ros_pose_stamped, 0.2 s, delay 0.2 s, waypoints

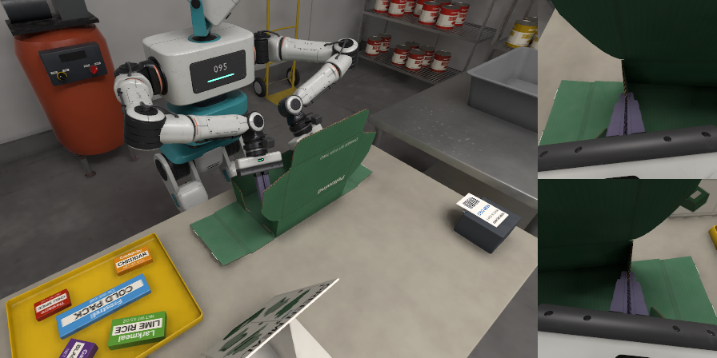R 507 -101 54, 57 -21 -79, -31 -95 4, 2. L 509 147 54, 60 14 -79, 19 -98 -3, 2. Base. Camera 998 -524 734, -58 49 -65, 64 76 1
right_pose: {position: {x: 0.5069, y: -0.1011, z: 0.0542}, orientation: {x: 0.936, y: -0.142, z: 0.315, w: 0.067}}
right_gripper: {position: 0.0022}
left_pose: {position: {x: 0.5086, y: 0.1470, z: 0.0543}, orientation: {x: -0.942, y: -0.086, z: -0.320, w: 0.043}}
left_gripper: {position: 0.0021}
base: {forward: 0.0000, left: 0.0000, turn_left: 0.000}

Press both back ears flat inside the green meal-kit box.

right_pose: {position: {x: 0.5147, y: -0.0864, z: 0.0521}, orientation: {x: 0.908, y: -0.260, z: 0.302, w: 0.127}}
right_gripper: {position: 0.0000}
left_pose: {position: {x: 0.5076, y: 0.1651, z: 0.0534}, orientation: {x: -0.948, y: 0.037, z: -0.315, w: -0.015}}
left_gripper: {position: 0.0001}
base: {forward: -0.0006, left: -0.0001, turn_left: 0.000}
